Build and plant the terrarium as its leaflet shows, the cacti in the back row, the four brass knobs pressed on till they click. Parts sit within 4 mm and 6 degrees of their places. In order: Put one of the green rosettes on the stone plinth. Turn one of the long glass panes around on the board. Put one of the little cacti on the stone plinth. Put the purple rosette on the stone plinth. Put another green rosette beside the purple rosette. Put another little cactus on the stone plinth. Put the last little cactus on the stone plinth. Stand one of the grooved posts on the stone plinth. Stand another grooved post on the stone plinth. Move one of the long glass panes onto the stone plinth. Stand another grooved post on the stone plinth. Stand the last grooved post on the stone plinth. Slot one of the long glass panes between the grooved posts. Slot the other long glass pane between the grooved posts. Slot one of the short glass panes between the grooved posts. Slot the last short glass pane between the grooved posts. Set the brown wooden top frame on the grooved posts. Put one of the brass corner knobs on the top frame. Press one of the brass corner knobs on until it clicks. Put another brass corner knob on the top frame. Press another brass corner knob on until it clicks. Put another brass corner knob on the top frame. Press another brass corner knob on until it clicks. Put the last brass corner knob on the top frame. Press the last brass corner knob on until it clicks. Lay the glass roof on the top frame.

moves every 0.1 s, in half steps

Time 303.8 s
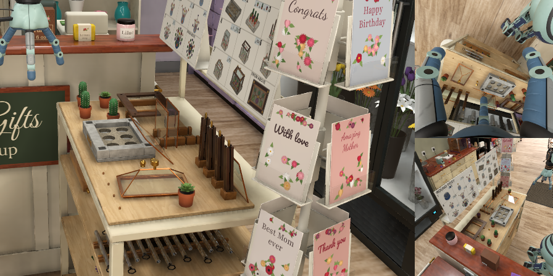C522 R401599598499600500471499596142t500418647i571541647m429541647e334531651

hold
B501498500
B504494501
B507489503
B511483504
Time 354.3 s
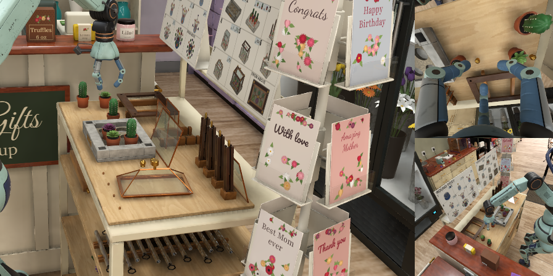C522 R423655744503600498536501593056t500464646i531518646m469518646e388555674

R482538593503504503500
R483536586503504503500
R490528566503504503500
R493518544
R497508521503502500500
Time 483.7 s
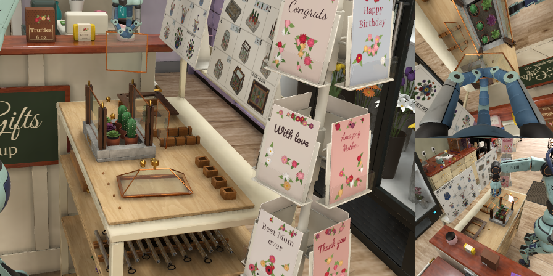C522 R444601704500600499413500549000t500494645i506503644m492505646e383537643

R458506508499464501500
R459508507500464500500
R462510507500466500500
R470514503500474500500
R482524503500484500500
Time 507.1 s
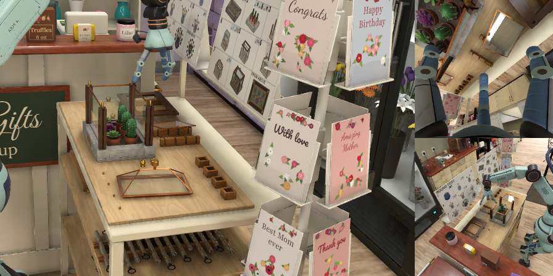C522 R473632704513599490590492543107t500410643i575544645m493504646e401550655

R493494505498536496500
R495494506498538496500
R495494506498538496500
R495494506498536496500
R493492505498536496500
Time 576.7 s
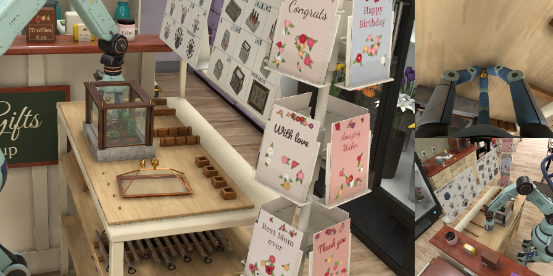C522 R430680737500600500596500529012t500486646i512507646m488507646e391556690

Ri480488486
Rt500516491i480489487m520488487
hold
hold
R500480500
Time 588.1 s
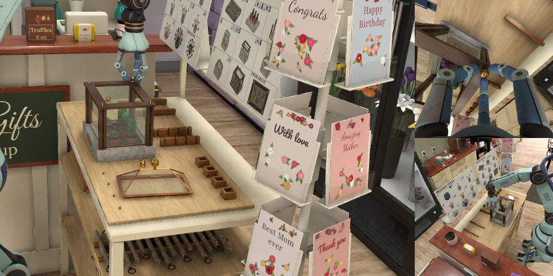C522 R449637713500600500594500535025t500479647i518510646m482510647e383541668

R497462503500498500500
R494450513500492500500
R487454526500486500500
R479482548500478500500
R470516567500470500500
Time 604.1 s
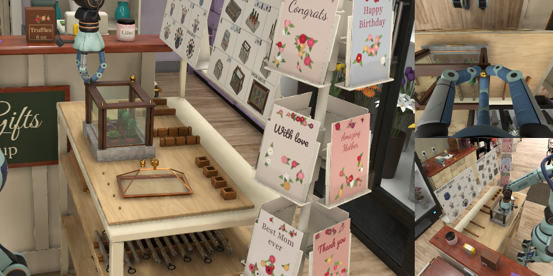C522 R416637700499600500517500599011t500486646i512506646m488507646e359530653

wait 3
Rt500508496i489494494m511494494
Rt500499500i499500500m501500500
Rt500498500i502501500m498501500
Rt500496500i503502500m497502500
Rt500496500i503502500m497502500
Rt500498500
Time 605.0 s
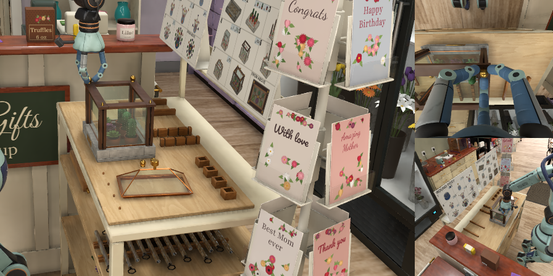C522 R416637700499600500517500599019t500482646i515508647m485509646e359530653

Rt500499500i503502500m498501500
Rt500499500
Rm499501500
Ri501501500
Rt500499501m499500500
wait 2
R500478500
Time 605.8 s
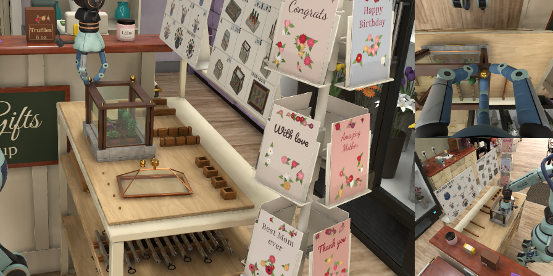C522 R416637700499600500517500599025t500479647i518510647m482510647e359530653

R503456497
R512440487501496499500
R528432474501492499500
R551444454501488501500
R571462438503484500500
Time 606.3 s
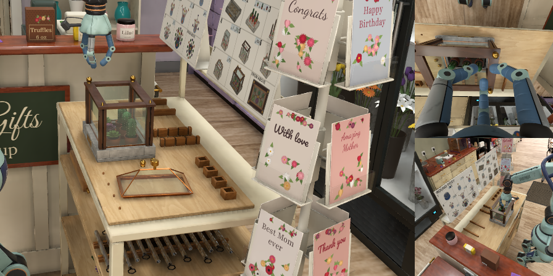C522 R425621693500600502510498600025t500479647i518510647m482510647e355529649

R581476430503482500500
R582480428503482500500
R581490427503482500500
R583500427501482499500
R583514427501482499500
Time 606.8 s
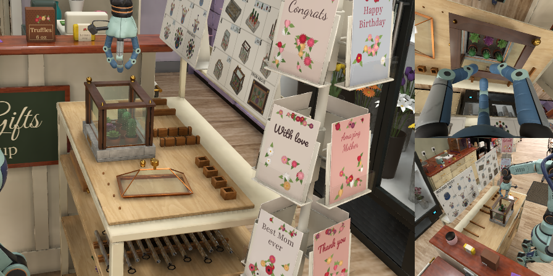C522 R446618674498600506493494600025t500479647i518510647m482510647e365531652

R579526429503482500500
R578540430503482500500
R575550433501482499500
R570560439501484499500
R563570444501486499500
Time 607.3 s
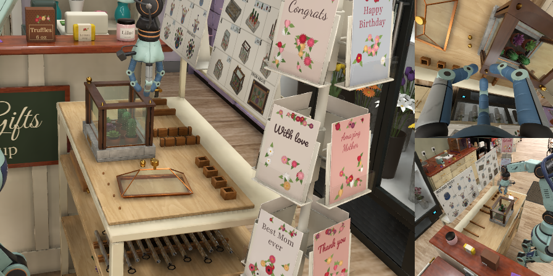C522 R466630657496600509477490597025t500479647i518510647m482510647e385539650

R551584454501488499500
R538596467501492499500
R522606482
R509610492499498499500
R501606499
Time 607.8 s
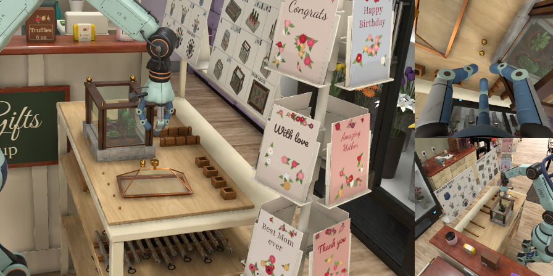C522 R474657650496599510471490595025t500479647i518510647m482510647e401549648

R499596501
R499574501
R499552501
R497526500
hold
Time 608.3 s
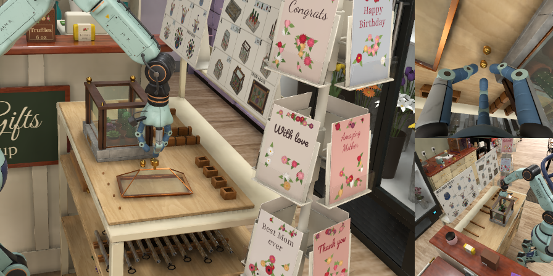C522 R473672650496599509471490595025t500479647i518510647m482510647e408555648

hold
hold
hold
R501512501
R501524501
R500532500
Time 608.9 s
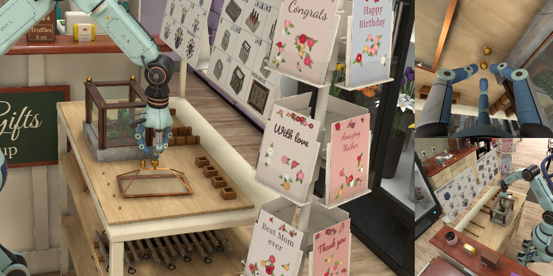C522 R474674650496599509471490595025t500479647i518510647m482510647e409556648

R500534500
R500528500
R500522500
R500512500
hold
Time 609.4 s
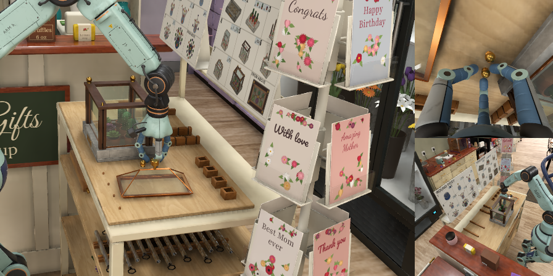C522 R474680650496600509471490595025t500480647i518510647m482510647e412559648

Rt500499500
hold
hold
Rt500498501
hold
hold
R499500501
R499498501
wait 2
Rt500505500i496497500m504498500
hold
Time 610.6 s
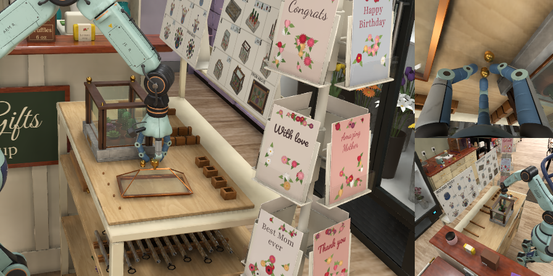C522 R473680651496599509471490595024t500479647i517510647m483510647e412559648

Rt500506500i495497500m504498500
Rt500506500i495498500m505498500
Rt500506500i495497500m505498500
Rt500502499i497499499m502499499
Rt500507495i490494493m509494494
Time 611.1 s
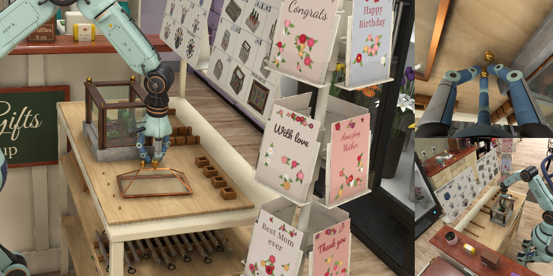C522 R473680650496599509471490595014t500486648i513508648m486508648e412559648

Rt500514492i482490488m517490489
Rt500518490i478488485m522488485
Rt500517491i479489487m521488486
hold
hold
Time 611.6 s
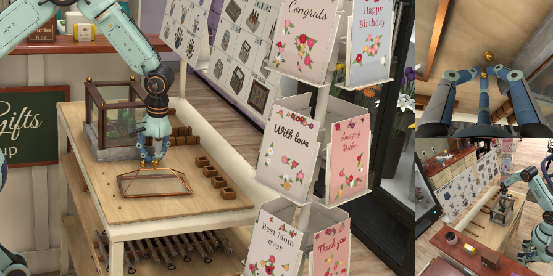C522 R473680651496599509471490595011t500487646i512506646m487508646e412559648

R500482500
R500460500
R500436500
R500418500
R500406500
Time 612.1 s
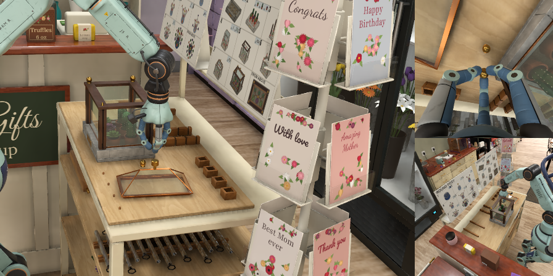C522 R473667651497600509471490595011t500487646i512506646m487508646e406553648

R500404500501500501500
R500402500
R500400500
R499402504
R497408513
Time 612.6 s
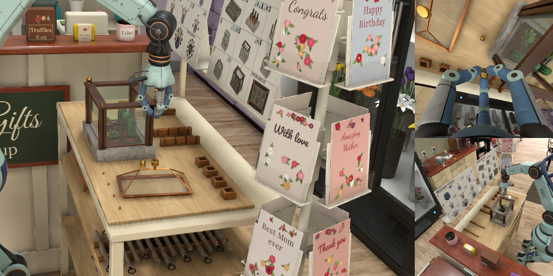C522 R473640651497599510471490595011t500487646i512506646m487508646e395545648

R485438538
R478468561499500501500
R479488557
R486496541
R493500520500500500500
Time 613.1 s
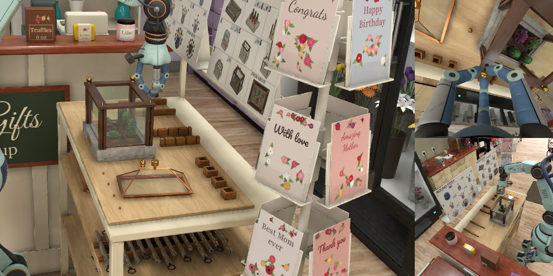C522 R469631662496600509472490595011t500487646i512506646m487508646e389541652

hold
Ri480489487m520486486
hold
hold
R497510500
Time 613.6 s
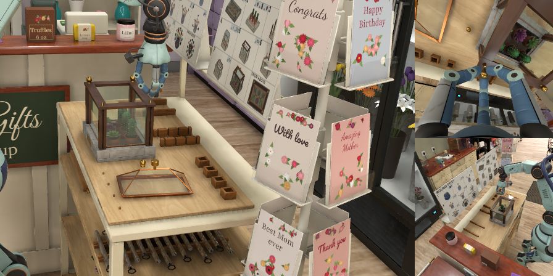C522 R468631663496600509471490595011t500487646i512506646m487507646e389541652

R496518502
R499518501
R500516500
R500514500
R500512500
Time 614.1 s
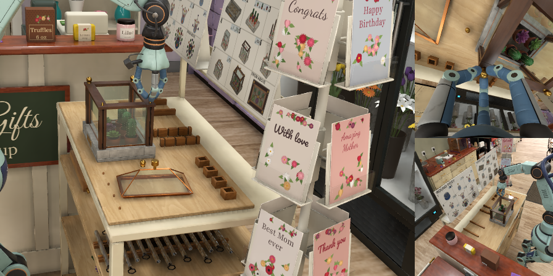C522 R468635663496600509472490595011t500487646i512506646m487507646e390542652

hold
R500502500
hold
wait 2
Rt500509496i490494495m511493494
Rt500501500i499500500m501500500
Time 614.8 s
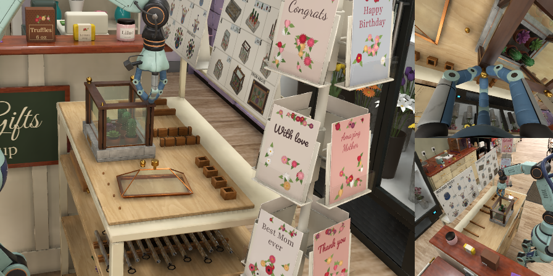C522 R468636664496600509471490595012t500486647i512507646m487507646e390542652

Rt500498500i502501500m498501500
Rt500496500i503502500m497502500
Rt500496499i503502499m497501499
hold
Rm499500500
Rt500499500
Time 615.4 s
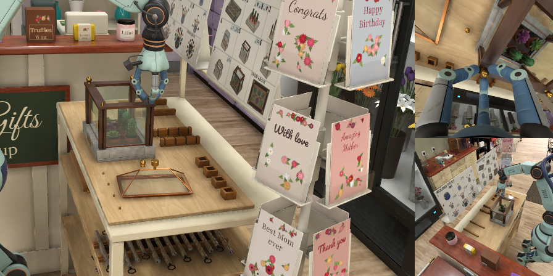C522 R468636663496600509471490595021t500481646i516509646m483509646e390542652

R500496500i501501501
R500486500499500499500
R499480501494500498500
R496484504490500496500m500501500
R498488506490500496500
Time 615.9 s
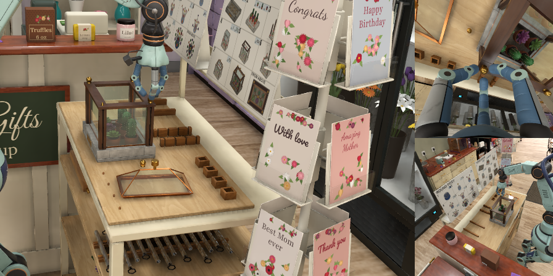C522 R468633664498600505471495596023t500481646i517510647m483510646e388541653

R500494506491500495500
R500498503494500498500
hold
hold
hold
Rt500504501i495497500m503498501
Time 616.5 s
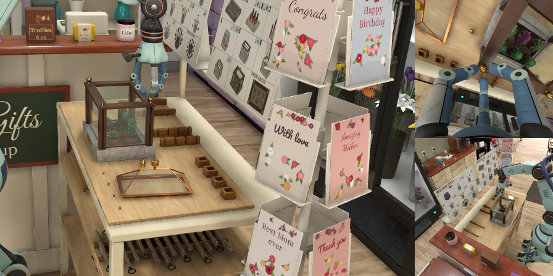C522 R468632664500600500471499596023t500481646i517510647m483510646e387540654

hold
Rt500505500i495497500m504497500
Rt500506500i495497500m505497500
Rt500506500i495497500m505497500
Rt500505500i495497500m505497500
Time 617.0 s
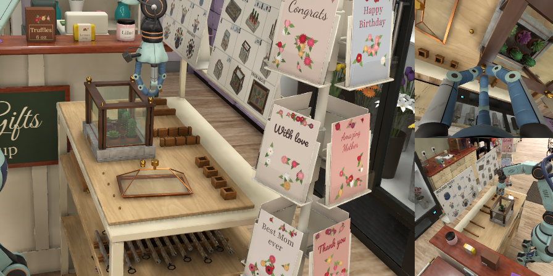C522 R468632664500600500471499596006t500490647i509505647m489506647e387540654

Rt500506499i495497499m505497499
Rt500506499i495497499m505497499
R500504500t500501499i498499499m502499499
R500512500t500504498i494496497m505497497
R500518500m506496497
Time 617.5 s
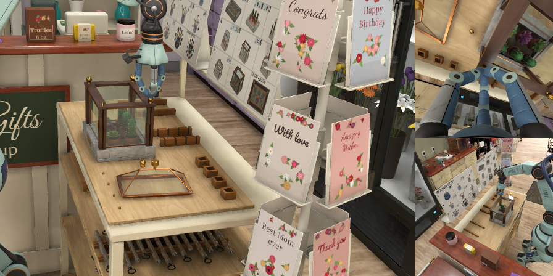C522 R468633664500600501471499596000t500493646i506504647m493504647e387540654

R500520500t500507497i491495495m508495496
R499524499
hold
R500522500499500501500
hold
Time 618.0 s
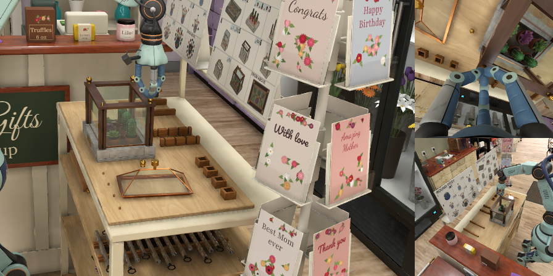C522 R468634664501600500471500596000t500493646i506504647m493504646e387540654

hold
R500512500t500506497i492495495
R500506500t500501499i496497497m504498498
R500510500t500493500i505502499m496502499
R500516500t500488500i510506500m490505500
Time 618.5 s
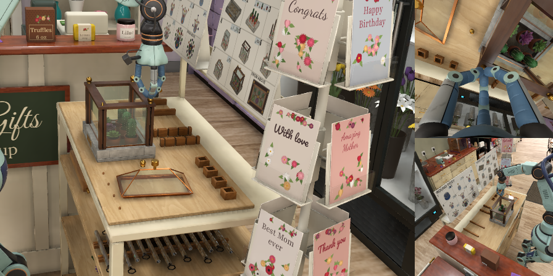C522 R468634664500600500471500596003t500490646i508505646m492505645e387540654

R500520500t500487501i511506501m489506501
R500518500t500490501i508505501m490505501
R500510500t500497500i504502500m496503500
Ri501500500m499501500
Rm501500500
Rt500501500m501499500
hold
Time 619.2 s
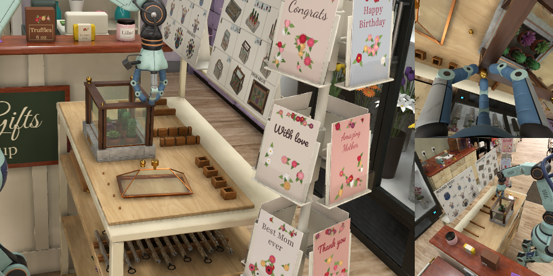C522 R468637664500600500471500596024t500480647i517510647m482510646e389541654

hold
Rt500505500i495497500m504498500
hold
Rt500505500i495497500m504498500
Rt500505500i495497500m504498500
Rt500501500i498499499m501499500
Rt500506496i490495494m509495495
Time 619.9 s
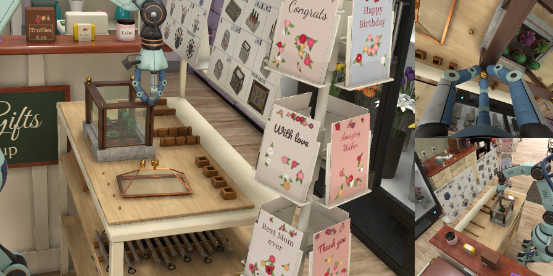C522 R468637664500600500471500596014t500485647i513507647m486508647e389541654

R500500500t500513493i483490489m517490490
Rt500517490i479488485m521488485
R500496500t500516491m520488486
R500492500m520488487
R500492500i480489487
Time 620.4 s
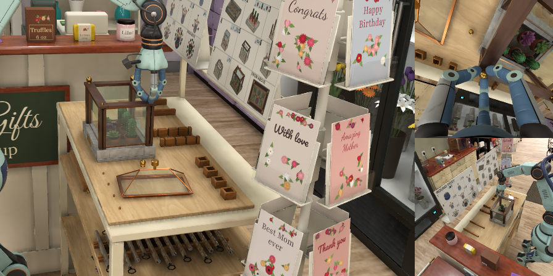C522 R468637664500600500471500596011t500486646i511506646m488508646e388541654

hold
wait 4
R500502500
R500504500
hold
R499500499
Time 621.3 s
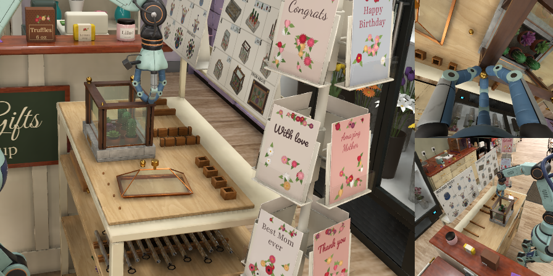C522 R468637664500600500471500596011t500486646i511506646m488508646e389541654

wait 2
Rt500512494i485491491m515490491
Rt500504498i495497497m505496497
Rt500499500i501500500m499500500
Rt500497500i503502500m498502500
Rt500496500i504502500m496502500
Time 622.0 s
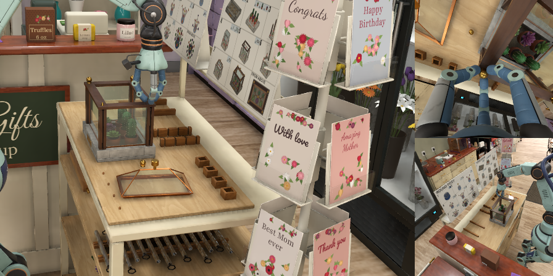C522 R468637664500600500471500596017t500483646i513507646m485509646e389541654

R500500500
Ri503502500m498501500
Rt500498500i503502500
hold
Rm499500500
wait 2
R500480500
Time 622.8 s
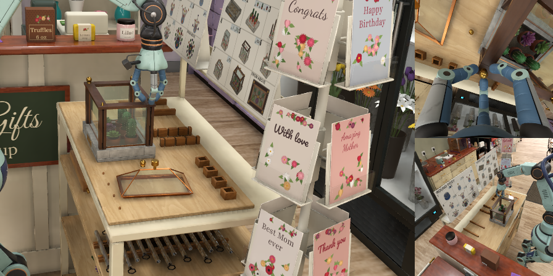C522 R468637664500600500471500596025t500480646i518510646m482510646e389541654

R500460497
R498446485
R497444468
R495466437
R492500413
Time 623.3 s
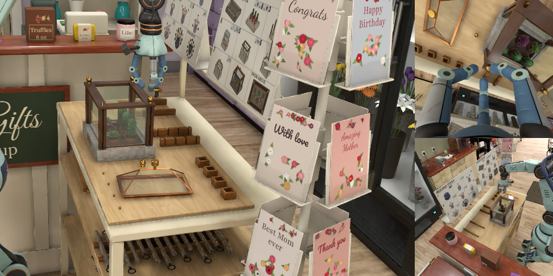C522 R467626657500600500471500596025t500480646i518510646m482510646e384538651

R492538424
R494570449
R497592476
R498600493
R500602500
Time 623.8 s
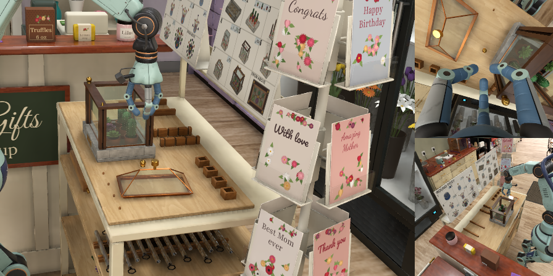C522 R466644645499600501471499596025t500480646i518510646m482510646e389541648

R500604500
R500598500
R499588501
R499568501
R500544500
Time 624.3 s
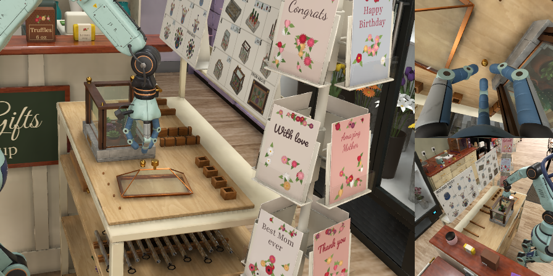C522 R466669645499600500471500596025t500480646i518510646m482510646e401549648

R499522499
hold
hold
hold
hold
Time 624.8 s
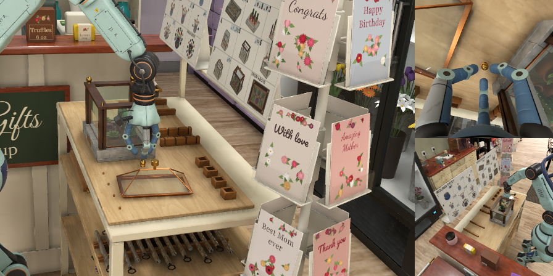C522 R465671645500600500471500596025t500480646i518510646m482510646e402550648

R503512503
R506524505
R504534504
R501534501
R500530500
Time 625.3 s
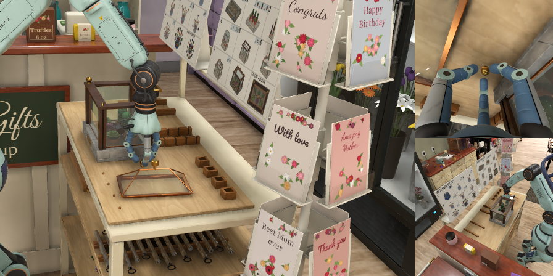C522 R466679646500600500471500596025t500480646i518510646m482510646e406553648

R500522500
R500512500
R500504500
Rt500499500
Rt500499501
Ri500501501m500501501
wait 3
R500500500
R499496501t500498500
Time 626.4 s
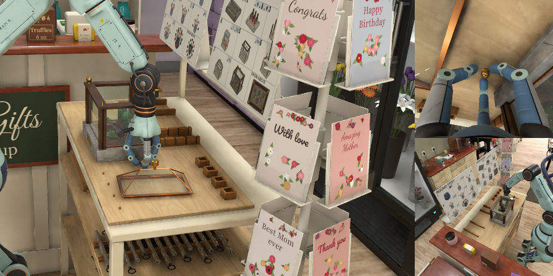C522 R466680646500600500471500596026t500479647i518511647m482511647e407554648

Rt500499500
R499498499
Rt500501500
hold
Rt500505500i495497500m505496500
Rt500505500
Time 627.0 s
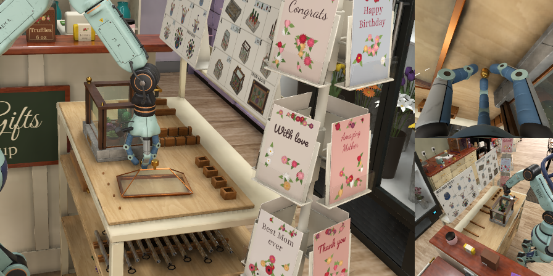C522 R466680645500600500471500596024t500480647i517510647m483510647e407554648

Rt500505500i495496500m506496500
Rt500505500i495496499m506497499
Rt500505500i499499499m502500499
Rt500501500i497499499m503499499
Rt500506496i489494494m512494494
